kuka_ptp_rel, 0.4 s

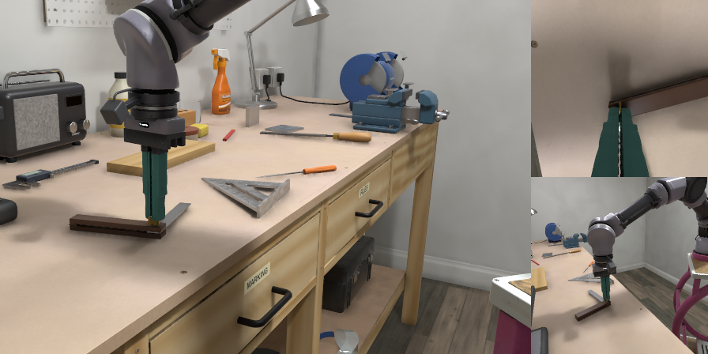R joints -64 58 -22 64 1 73 73, 660 500 39, 0 1 -100, 78 62 0, 2. Camera -132 617 300, 91 -33 -25, -33 -94 3

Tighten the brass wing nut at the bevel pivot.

PTP_REL {A1 -5.08, A2 2.41, A3 -11.16, A4 -0.11, A5 9.50, A6 3.23, A7 39.81}
GRIP(0.0)
